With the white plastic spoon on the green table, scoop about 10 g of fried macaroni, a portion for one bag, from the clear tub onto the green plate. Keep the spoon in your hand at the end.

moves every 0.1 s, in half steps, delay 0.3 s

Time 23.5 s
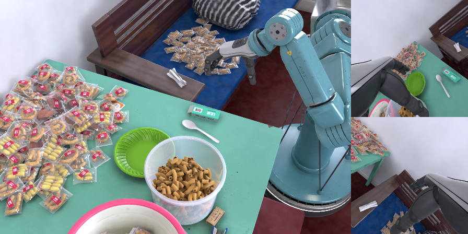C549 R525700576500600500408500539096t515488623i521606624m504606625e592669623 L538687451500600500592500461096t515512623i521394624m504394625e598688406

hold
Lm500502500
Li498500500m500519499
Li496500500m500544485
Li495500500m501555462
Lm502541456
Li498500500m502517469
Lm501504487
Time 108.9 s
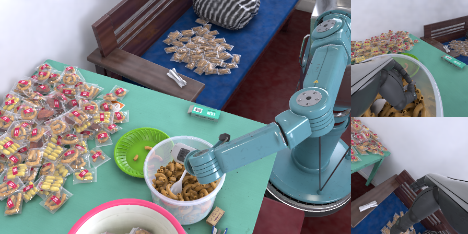C549 R525700576500600500408500539096t515488623i521606624m504606625e592669623 L513742424534585540585490449000t517464607i519445608m507455563e580680412

L499504497473500518500
L501492498478500516500
L501478498484500511500
L505464504
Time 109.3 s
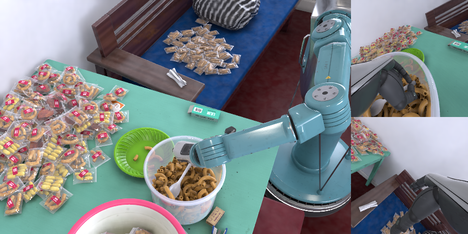C549 R525700576500600500408500539096t515488623i521606624m504606625e592669623 L512745422520596518587491452000t517464607i519445608m507455563e588674409

L509454511e520486496
L511446518503500497500
L513446523506500496500
L519456532501500498500
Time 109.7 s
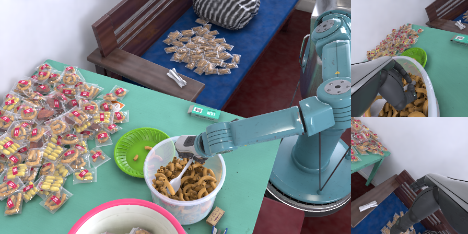C549 R525700576500600500408500539096t515488623i521606624m504606625e592669623 L513740422513599508588492452000t517464607i519445608m507455563e593669408

L523464539497500503500
L523472539494500506500
L522478535492500506500
L514488522
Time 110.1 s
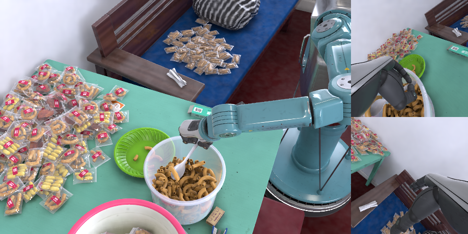C549 R525700576500600500408500539096t515488623i521606624m504606625e592669623 L516730428514599509587492452000t517464607i519445608m507455563e597665408

hold
hold
hold
hold
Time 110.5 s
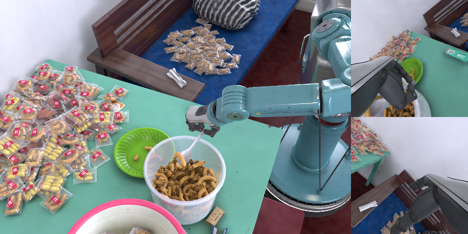C549 R525700576500600500408500539096t515488623i521606624m504606625e592669623 L520726433511599505588492453000t517464607i519445608m507455563e603659409

hold
L477494524497490501500
L454488548495478503500
L442486560492472504500
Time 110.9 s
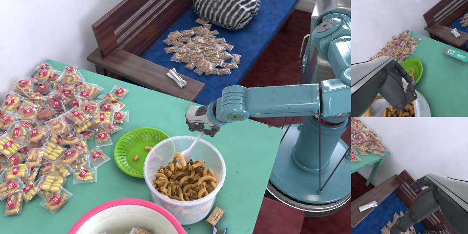C549 R525700576500600500408500539096t515488623i521606624m504606625e592669623 L520726433511599505588492453000t517464607i519445608m507455563e603660409

L438486559492470504500
L433488562495466503500
L430492563497464501500e425532517
L444496547499470502500e441540512
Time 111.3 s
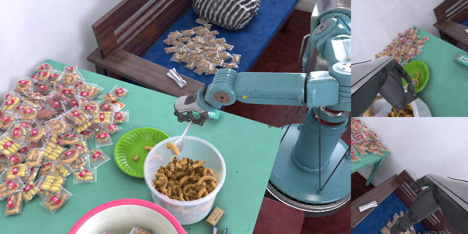C549 R525700576500600500408500539096t515488623i521606624m504606625e592669623 L512724441510600503593492464000t517464607i519445608m507455563e596657410

L463498530499480502500e461552504
L472496520501486503500e468574500
Re500500500 L474498521501488503500t506479485i504516489e460632506
L474502514499486502500e458650519
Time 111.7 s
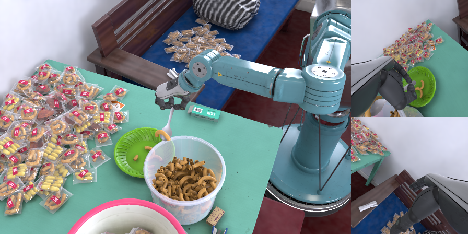C549 R525700576500600500408500539096t515488623i521606624m504606625e592669623 L498723453508600502599492488000t517464607i519445608m507455563e582663413

L471502511500482500500e454626537
L454498531500476500500e431598566
L437500544500468500500e416574586
L426502549500464500500
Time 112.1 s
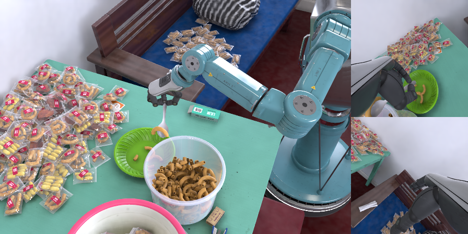C549 R525700576500600500408500539096t515488623i521606624m504606625e592669623 L492723456507600504600493499000t517464607i519445608m507455563e574687415

L426506545499462502500
L428514539499462502500t504478484i503515492
L430526531499462502500t502480485i502511496
L436546521499464502500t501481487i502512494
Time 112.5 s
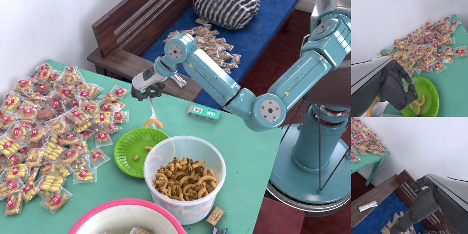C549 R525700576500600500408500539096t515488623i521606624m504606625e592669623 L479723465507600507597492522000t519465608i519447605m507455563e559703431

L445562513501468503500t501482487
L461572504501474503500
L472578497501478504500
L477582492501482504500
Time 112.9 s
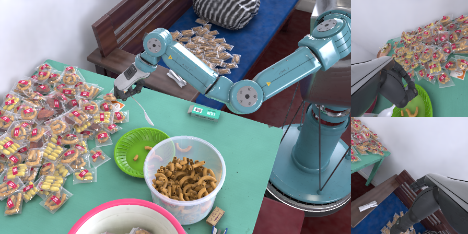C549 R525700576500600500408500539096t515488623i521606624m504606625e592669623 L465730471505599509588491547000t521460606i520449606m507455563e548705448

L480580491503482505500
L480568491508482509500
L480550491513482513500
L482518492519484519500
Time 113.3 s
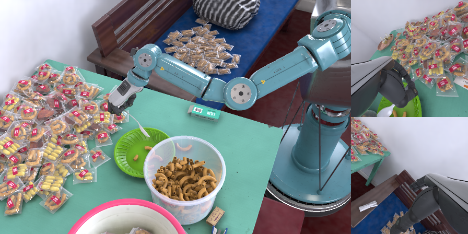C549 R525700576500600500408500539096t515488623i521606624m504606625e592669623 L459746470502599511579492560000t521460606i520449606m507455563e546709455

L488492492523488525500
L492474491526490528500e529516453
L495470490526490528500e531514451
L498468489526490528500
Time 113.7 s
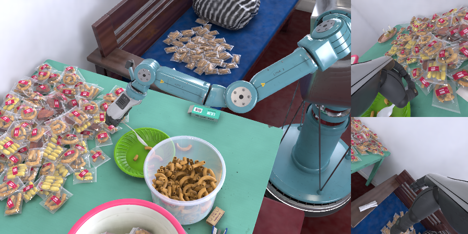C549 R525700576500600500408500539096t515488623i521606624m504606625e592669623 L455754469490597521572493569000t521460606i520449606m507455563e548714457

L500468487526490528500
L503470484526490528500
L504472482526492528500
L506474483526492528500t500482485i502513493
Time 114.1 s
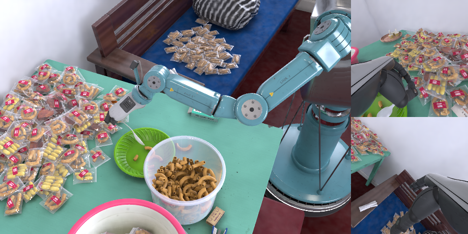C549 R525700576500600500408500539096t515488623i521606624m504606625e592669623 L453748467468587537568494573000t521460606i520449606m507455563e554717447

L509474480526490528500
L511478479526490528500
L513480479526490528500
L513482479526492528500
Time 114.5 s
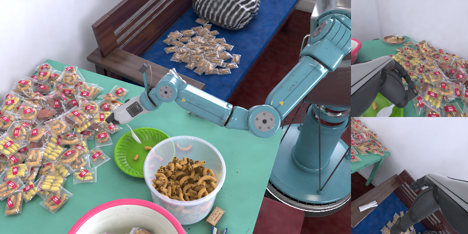C549 R525700576500600500408500539096t515488623i521606624m504606625e592669623 L453741464449570550565493576000t521460606i520449606m507455563e562721440

L513486479523492525500
L509492486516494516500
L504498495
hold
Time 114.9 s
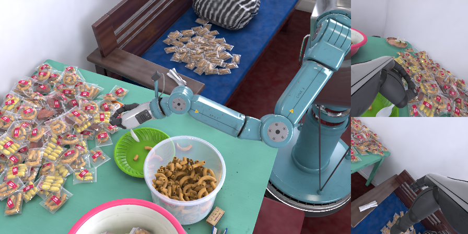C549 R525700576500600500408500539096t515488623i521606624m504606625e592669623 L456736460434548557561491579000t521460606i520449606m507455563e571726435

hold
L512492515494502485500e491480489
L523484531489502471500e480464485
L530482537485502463500
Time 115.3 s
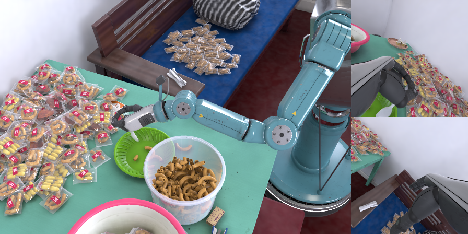C549 R525700576500600500408500539096t515488623i521606624m504606625e592669623 L456735459430542558560490579000t521460606i520449606m507455563e574729435

L532488536485504463500
L535496535487504464500
L538504536487504462500
L543514536486504461500
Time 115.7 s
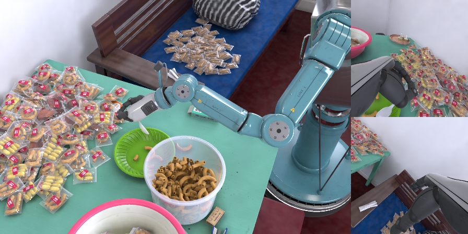C549 R525700576500600500408500539096t515488623i521606624m504606625e592669623 L462733465441560555558484580000t521460606i520449606m507455563e571724434

L547526535485504463500
L551538536487504464500
L555544538487502462500
L557548536487502462500
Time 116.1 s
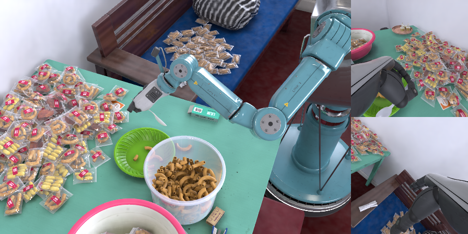C549 R525700576500600500408500539096t515488623i521606624m504606625e592669623 L469734471458576550556478580000t521460606i520449606m507455563e564719435

L560550535487504464500
L561550533487504464500
L559554531487504464500
L546560526488502466500
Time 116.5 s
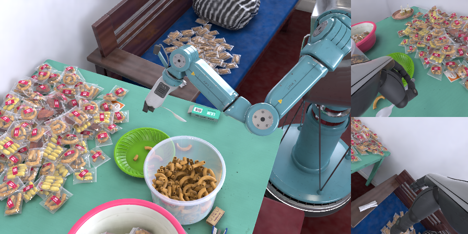C549 R525700576500600500408500539096t515488623i521606624m504606625e592669623 L483745479484589542550471582000t521460606i520449606m507455563e561720440

L528566516489502471500
L512566508491502478500
L503558503495502484500e492506516
L500534500497500491500t499482484i502513494
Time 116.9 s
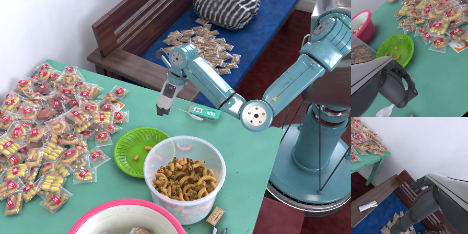C549 R525700576500600500408500539096t515488623i521606624m504606625e592669623 L495757485507594534544467584000t521460606i520449606m507455563e559723446

L500512500499500497500
hold
hold
hold
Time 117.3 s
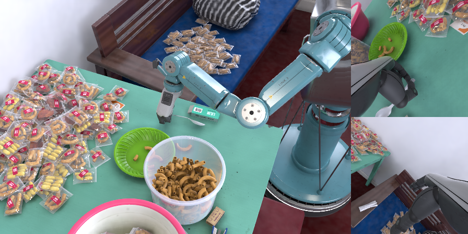C549 R525700576500600500408500539096t515488623i521606624m504606625e592669623 L496767485517594530541466585000t520460606i520448607m507455563e557725450

Lt500490493i501507496
Lt501500500i500501500
Lt500501500i500499500
Lt500501499i500499500
Lt500501499i500498500
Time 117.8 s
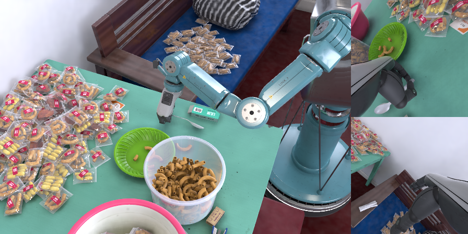C549 R525700576500600500408500539096t515488623i521606624m504606625e592669623 L497767486517594530541466585000t519459606i519448607m507455563e558725450

Lt500502499i500498500
Lt500508501i499490500m500501504
Lt499511502i499488500m500502507
Lt499508502i499491500m500502507
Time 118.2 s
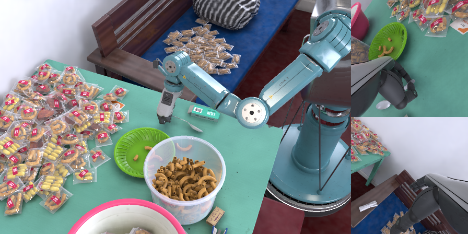C549 R525700576500600500408500539096t515488623i521606624m504606625e592669623 L497767485517594530541466585000t519462606i519446608m507455563e558725450

Lt499503500m499500506
Lm499500505
hold
Lm500500502
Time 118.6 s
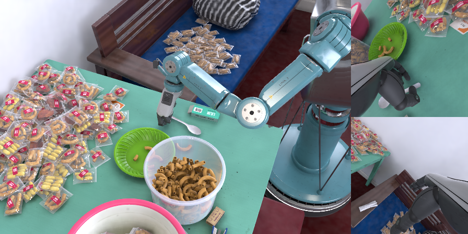C549 R525700576500600500408500539096t515488623i521606624m504606625e592669623 L497767485517594530541466585011t518472607i518435608m507457569e558725450

hold
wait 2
L500492500
L500478500
L502466494495496503500
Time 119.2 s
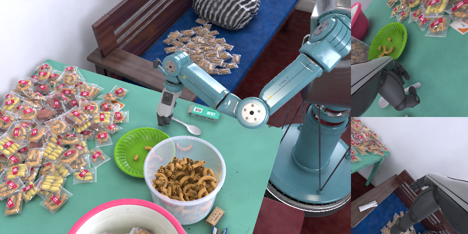C549 R525700576500600500408500539096t515488623i521606624m504606625e592669623 L497767485517594530541466585011t518472607i518434608m506457574e558725450

L506464487487490506500e491478489
L509468480480486508500e488464479
L510474476475484511500e482448471
L513480473473482510500e479436470
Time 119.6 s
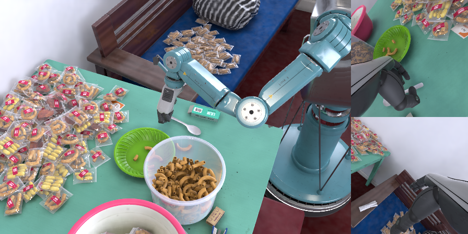C549 R525700576500600500408500539096t515488623i521606624m504606625e592669623 L497763485516594529540467585011t518472607i518434608m506457574e557724450

L515484467473480510500e478430471
L517488455478476509500e486434472
L521496444481472506500e498448470
L525506432489470502500e510464465
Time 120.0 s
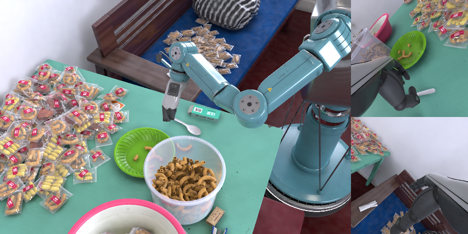C549 R525700576500600500408500539096t515488623i521606624m504606625e592669623 L499757479505599511530487594011t518472607i518434608m506457574e554714445

L527516425496470501500
L528522419498470499500
L530524417498470499500
L522518436500476500500
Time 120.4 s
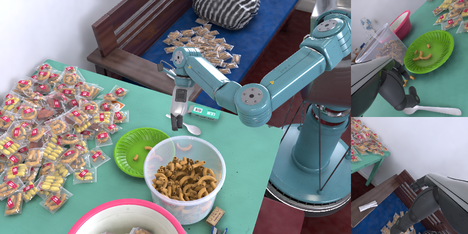C549 R525700576500600500408500539096t515488623i521606624m504606625e592669623 L503757466500600501511500599011t518472607i518434608m506457574e553703438

L511508468
hold
hold
hold
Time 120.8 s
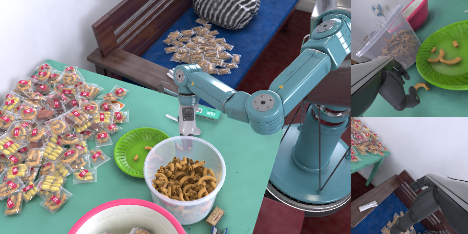C549 R525700576500600500408500539096t515488623i521606624m504606625e592669623 L509761451500600500492500600011t518472607i518434608m506457574e559701430

L500520500
L501538498
L501544498
L501538498
L500528500
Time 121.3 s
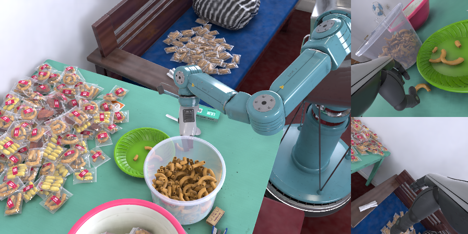C549 R525700576500600500408500539096t515488623i521606624m504606625e592669623 L509763451500600500492500600011t518472607i518434608m506457574e560701429

L500518500
L500510500
hold
Li499500501
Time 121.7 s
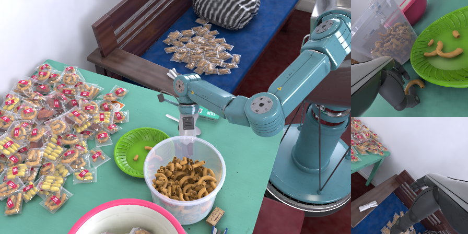C549 R525700576500600500408500539096t515488623i521606624m504606625e592669623 L509770451500600500492500600011t518472607i518434608m506457574e560704430

hold
hold
hold
Lt500495500i500504501
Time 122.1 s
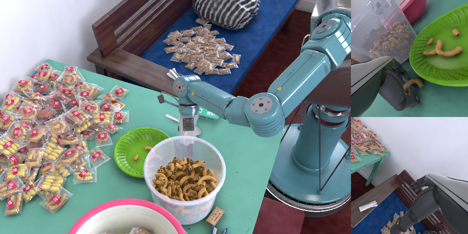C549 R525700576500600500408500539096t515488623i521606624m504606625e592669623 L509771451499600500492500600011t517472606i518434607m506457574e560704431

L500502500
Li500505500
Li500505500
Lt500499500i500505500
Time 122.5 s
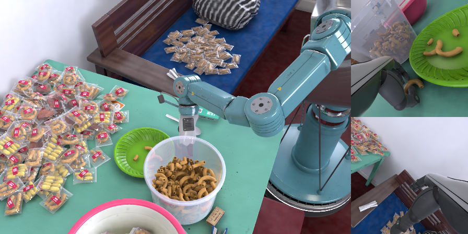C549 R525700576500600500408500539096t515488623i521606624m504606625e592669623 L509771451499600500492500600010t517471606i518435607m506457574e560704431

Lt500499500i500504500
Lt500498500i500504500
Lt500497500i500504501
L501496503t500497500i500504501
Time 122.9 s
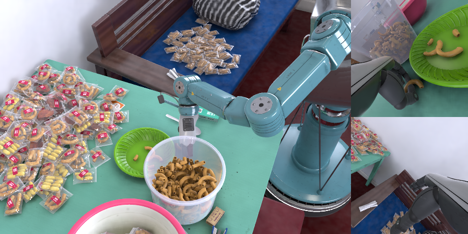C549 R525700576500600500408500539096t515488623i521606624m504606625e592669623 L509771450500600500492500600002t517466606i518442607m506457574e560704431

L503490503t500496500i500505500
L503484503i501506499
L504480501t500496499i501506498
L503474505t500499499i500502499
L503468509t501496497i501504497m500500499
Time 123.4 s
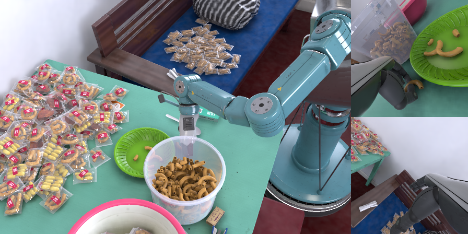C549 R525700576500600500408500539096t515488623i521606624m504606625e592669623 L509770451500600500492500600000t517464607i518445609m506457574e560704430

L502458513t501495497i501505497m500500497
L501454515
L501470511m500500497
Lm500500497
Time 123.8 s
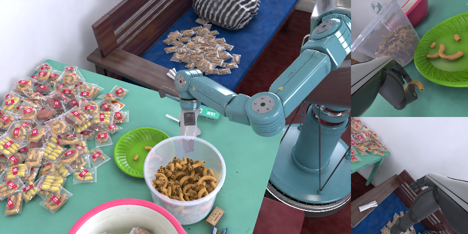C549 R525700576500600500408500539096t515488623i521606624m504606625e592669623 L510766452500600500492500600000t517464608i519446609m506457574e560702429

L500500500m500500497
Lm500500497
Lm500500497
Lm500500497
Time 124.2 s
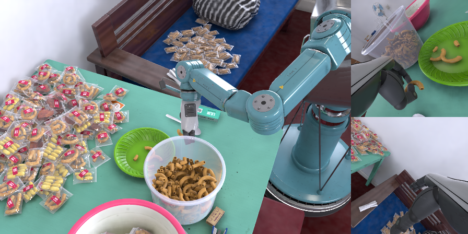C549 R525700576500600500408500539096t515488623i521606624m504606625e592669623 L510759454500600500492500600000t517464607i519447609m506457570e559701430

Lm500499498
hold
Lm500499499
hold
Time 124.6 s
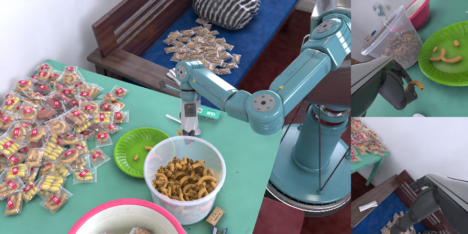C549 R525700576500600500408500539096t515488623i521606624m504606625e592669623 L510759454500600500492500600000t517464607i519447609m506457566e559701430

hold
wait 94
L499468502500514500500e501478492
L500438506500530500500e506462481
L501424509500538500500e509458480
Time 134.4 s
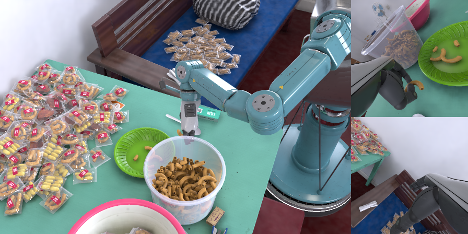C549 R525700576500600500408500539096t515488623i521606624m504606625e592669623 L510759454500600500492500600000t517464607i519447609m506455564e559701430

L501426509501538498500e511460480
L500426506501538498500e513460481
L502426507500538500500
L501426504500538500500
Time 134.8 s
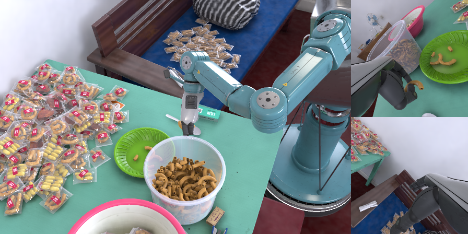C549 R525700576500600500408500539096t515488623i521606624m504606625e592669623 L510748455499600500509500600000t517464607i519447609m506455564e560695427

L499430497500538500500
L498438476500538500500
L496448448500536500500
L494468418500528500500
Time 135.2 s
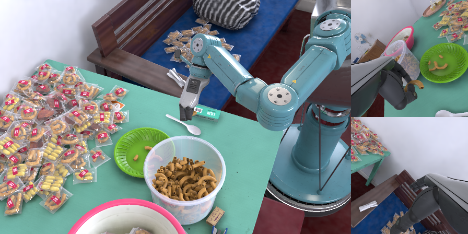C549 R525700576500600500408500539096t515488623i521606624m504606625e592669623 L510733456500600500536500593000t517464607i519447608m506455564e564688422

L492488398500522500500
L491498389500520500500
L491500389500518500500
L490506391500518500500e564480479
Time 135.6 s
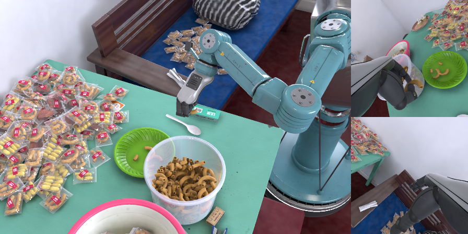C549 R525700576500600500408500539096t515488623i521606624m504606625e592669623 L509722447500600500558500581000t517464607i519447608m506455564e575681414

L491516396500518500500
L493538415501514503500
L497560440499508502500
L499574466499504502500
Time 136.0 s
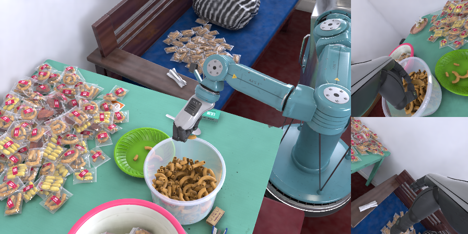C549 R525700576500600500408500539096t515488623i521606624m504606625e592669623 L507722424501600500569500572000t518463606i519448608m506455564e590675408

L499580485500502500500
L498582493
L499578497
L500550500
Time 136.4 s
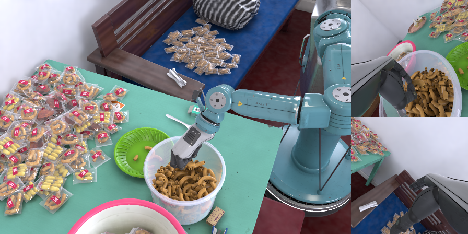C549 R525700576500600500408500539096t515488623i521606624m504606625e592669623 L506733410500600500574500567000t518463606i519448608m506455564e595673407

hold
hold
hold
hold
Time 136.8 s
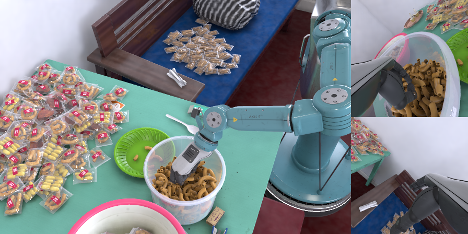C549 R525700576500600500408500539096t515488623i521606624m504606625e592669623 L506748409500600500575500567000t518463606i519448608m506455564e592675408

hold
hold
hold
hold
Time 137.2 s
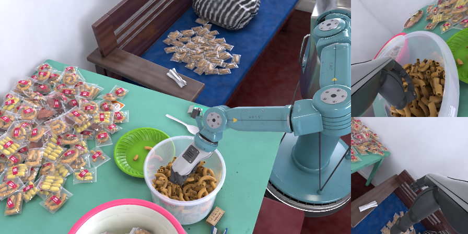C549 R525700576500600500408500539096t515488623i521606624m504606625e592669623 L506748409500600500574500567000t518463606i519448608m506455564e592675408

hold
hold
Lt500500499i500498499m500500502
Lt500506500i499491499m500501507
Lt500509500i499488499m500503507
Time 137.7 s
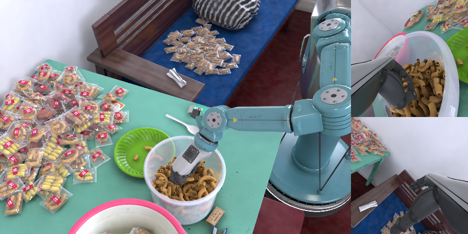C549 R525700576500600500408500539096t515488623i521606624m504606625e592669623 L506748409500600500574500567000t518463606i519448608m506455564e592675408

Lt500508501i499489500m500501507
Lt500504500i499494500
hold
Lm500499501
